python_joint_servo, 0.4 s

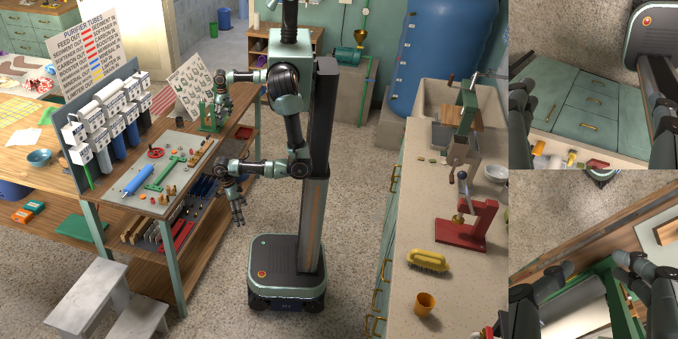R joints -5 37 97 39 -94 -44, 381 -426 119, -6 4 -100, 67 74 -2, 44, tips 0 -31 146, 12 30 146, -12 30 146. L joints -20 9 109 -1 -111 90, 222 308 79, -36 17 -92, -5 -98 -17, 126, tips 0 75 145, 12 -74 147, -12 -74 147. Torso joints 934. Base. Camera 93 1535 1293, 5 -78 -62, -100 -6 -1
right.servo_j([-0.080, 0.646, 1.685, 0.677, -1.644, -0.768])
right.gripper.move(0.044)
right.move_thumb(0.000, -0.031, 0.146)
right.move_index(0.012, 0.030, 0.146)
right.move_middle(-0.012, 0.030, 0.146)
left.servo_j([-0.341, 0.151, 1.904, -0.018, -1.939, 1.568])
left.gripper.move(0.126)
left.move_thumb(0.000, 0.075, 0.145)
left.move_index(0.012, -0.074, 0.147)
left.move_middle(-0.012, -0.074, 0.147)
torso.move(0.934)
base.move(0.000, 0.000, 0.000)

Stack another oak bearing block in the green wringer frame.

right.servo_j([-0.082, 0.643, 1.696, 0.671, -1.650, -0.762])
right.move_index(0.012, 0.031, 0.146)
left.servo_j([-0.344, 0.162, 1.904, -0.004, -1.935, 1.573])
base.move(0.010, 0.084, 0.152)
